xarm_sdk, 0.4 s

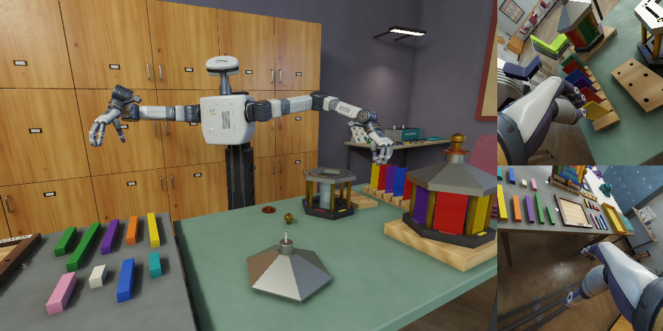R 601 -270 283, 0 0 -100, 100 0 0, 96, tips 15 -12 123, 21 106 124, 4 106 125, -13 107 122, -28 104 102. L 158 782 145, 1 0 -100, -82 -58 -1, 0, tips 15 -39 124, 24 -53 125, 6 -53 126, -10 -40 64, -21 -39 57. Base. Camera 1306 611 368, -91 -35 -21, -35 93 -4
right.set_servo_cartesian([601.1, -270.5, 282.6, -180.0, 0.0, 90.0])
right.set_gripper_position(850)
right.move_thumb(15.0, -12.0, 123.1)
right.move_index(21.1, 105.6, 124.2)
right.move_middle(4.0, 106.3, 125.3)
right.move_ring(-12.5, 106.7, 121.6)
right.move_little(-28.1, 104.4, 102.2)
left.set_servo_cartesian([158.0, 782.4, 145.4, -179.5, -0.1, -54.8])
left.set_gripper_position(0)
left.move_thumb(15.0, -38.8, 124.4)
left.move_index(23.7, -53.4, 125.2)
left.move_middle(5.9, -53.2, 125.7)
left.move_ring(-10.0, -40.1, 63.7)
left.move_little(-21.1, -39.1, 57.1)
base.move(0.0, 0.0, 0.0)

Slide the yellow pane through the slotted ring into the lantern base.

left.set_servo_cartesian([159.6, 780.8, 197.3, -179.5, -0.1, -54.8])
left.move_thumb(16.0, -52.8, 119.4)
left.move_index(21.7, -46.4, 123.2)
left.move_middle(5.9, -44.2, 121.7)
left.move_ring(-9.9, -40.1, 59.2)
left.move_little(-20.9, -39.3, 54.1)
base.move(0.2, -0.2, 0.0)
